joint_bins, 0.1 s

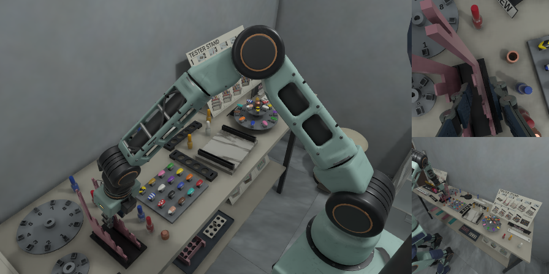R joints -8 42 42 103 -62 41 77, 508 323 88, 34 5 -94, 15 -99 0, 30. Torso joints 314. Base. Camera -18 481 796, 54 -53 -65, -70 -71 0

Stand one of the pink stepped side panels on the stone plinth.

128 128 128 127 128 129 128 0 128 128 128 128
